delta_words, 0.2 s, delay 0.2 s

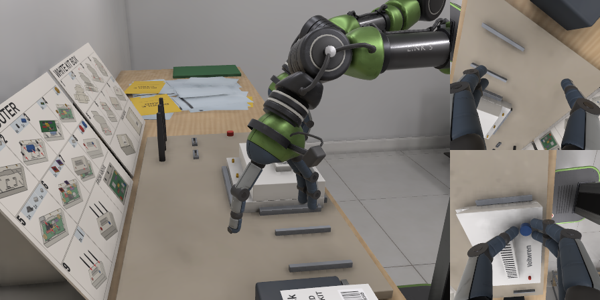R 140 342 902, 2 100 0, 99 -2 11, 20, tips 0 -19 145, 12 17 146, -12 18 146. L 70 327 558, 0 100 0, -86 0 -52, 122, tips 0 70 145, 12 -69 146, -12 -69 146. Base. Camera 435, -1 38 93, 100 1 0

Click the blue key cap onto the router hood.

R left 3 up 17 tipleft 3 open 1t500500501i500501500m500501500 L right 0 close 1t500500500i500500501m500500500 B500500500
